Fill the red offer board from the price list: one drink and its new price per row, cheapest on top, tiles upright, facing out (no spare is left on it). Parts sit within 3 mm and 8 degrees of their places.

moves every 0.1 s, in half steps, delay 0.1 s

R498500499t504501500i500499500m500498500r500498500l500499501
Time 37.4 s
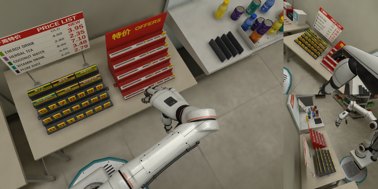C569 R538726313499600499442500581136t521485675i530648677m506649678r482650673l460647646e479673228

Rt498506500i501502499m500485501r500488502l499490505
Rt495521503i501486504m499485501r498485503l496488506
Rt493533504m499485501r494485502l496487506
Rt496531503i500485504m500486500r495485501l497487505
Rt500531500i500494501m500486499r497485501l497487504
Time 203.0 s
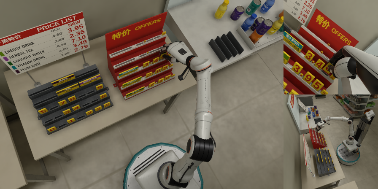C569 R564795421477593528444463574000t526577670i531597682m505592683r487547595l472547589e585736280

R498502499498500495500
R498506499
R499510497
R501510498
R501510498
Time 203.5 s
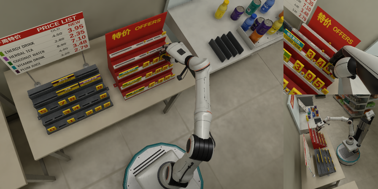C569 R564797421480594527443466575000t526577670i531597682m505592683r487547595l472547589e585736280

R501510498
R499510497
R499510497
R499510497
hold
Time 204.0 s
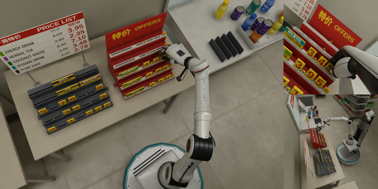C569 R564800421480594527443466575000t526577670i531597682m505592683r487547595l472547589e585736280

hold
Rt500504498i500495499m500497499
Rt497486503i500505500m500507499
Rt497487502i500506500
Rt497487502i499506500m501507499
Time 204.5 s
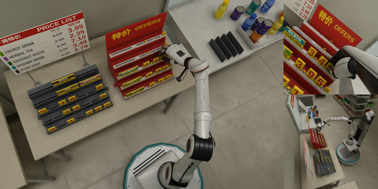C569 R564800421480594527443466575005t524571671i531599682m505595682r487547595l472547589e585736280

Rt499497500i499505499m500503498
Rt501503500i500506499m500502498
Rt501506500i500505499m500501498
Ri500502499m500500498
hold
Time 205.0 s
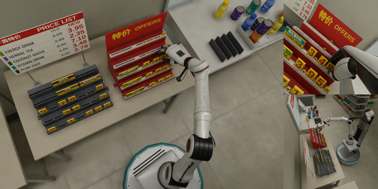C569 R564800421480594527443466575016t524568672i530608681m505601680r487547595l472547589e585736280

Ri500499499
Ri500498499
Ri500498499
Ri500497499
R501496498
R501478498m500501499
R499460497
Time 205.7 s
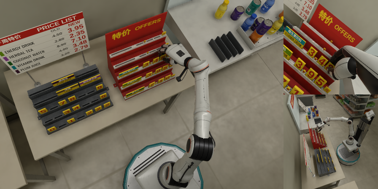C569 R564800421480594527443466575012t524569672i530604679m505600679r487547595l472547589e585736280

R494454495
R486458493
R468462487
R451464482
R430466476
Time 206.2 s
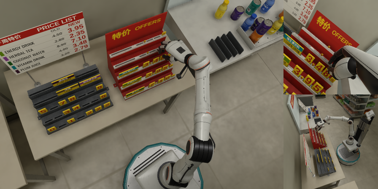C569 R561790420480594527443466575012t524569672i530604678m505601678r487547595l472547589e584735278

R419470471
R409474468502502501500
R405478467
R401480462502502501500
R395480460
